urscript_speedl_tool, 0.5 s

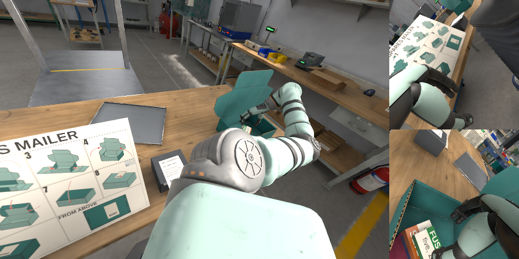R 337 422 522, 0 100 0, -100 0 1, 54, tips 13 6 105, 18 72 105, 4 72 105. L -362 409 -254, 4 99 13, -30 14 -95, 38, tips 13 -14 104, 17 -65 105, 4 -64 105. Base. Head -76 42. Camera 1335, 11 69 71, 99 -16 0

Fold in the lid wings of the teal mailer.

speedl(in_tool([0.001, -0.001, -0.084, -0.02, -0.01, 0.00]), a=5) # right
rq_move(83) # right
set_thumb([0.000, 0.000, 0.000]) # right
set_index([0.000, 0.000, 0.000]) # right
set_middle([0.000, 0.000, 0.000]) # right
speedl(in_tool([0.002, -0.013, -0.092, 0.00, -0.02, 0.00]), a=5) # left
rq_move(135) # left
set_thumb([0.000, 0.000, 0.000]) # left
set_index([0.000, 0.000, 0.000]) # left
set_middle([0.000, 0.000, 0.000]) # left
set_base([0.000, 0.000, 0.000])
set_head([0.00, 0.00])
